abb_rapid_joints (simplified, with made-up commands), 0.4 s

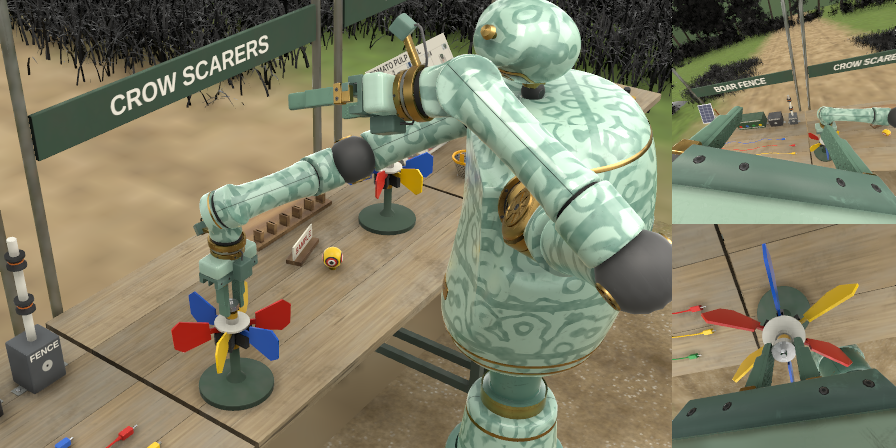R joints 64 2 -63 53 89 -111 -66, 542 -43 197, 0 0 -100, -56 -83 0, 28. L joints 35 110 20 130 -81 55 -14, 348 257 736, 84 -45 -32, -55 -73 -42, 110. Torso joints 470. Base. Camera 299 1385 1221, 3 -86 -51, -100 -3 0
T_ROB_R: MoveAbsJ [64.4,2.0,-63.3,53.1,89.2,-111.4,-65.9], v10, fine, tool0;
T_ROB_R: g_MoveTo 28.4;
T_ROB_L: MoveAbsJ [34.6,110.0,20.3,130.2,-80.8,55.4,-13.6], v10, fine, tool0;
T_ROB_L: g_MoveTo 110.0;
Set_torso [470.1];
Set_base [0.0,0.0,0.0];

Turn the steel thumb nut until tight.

T_ROB_R: MoveAbsJ [64.1,1.9,-62.4,53.1,88.6,-112.0,-16.6], v10, fine, tool0;
T_ROB_R: g_MoveTo 22.6;
T_ROB_L: MoveAbsJ [34.6,110.1,20.3,130.2,-80.8,55.4,-13.5], v10, fine, tool0;
Set_base [0.1,-0.1,0.0];
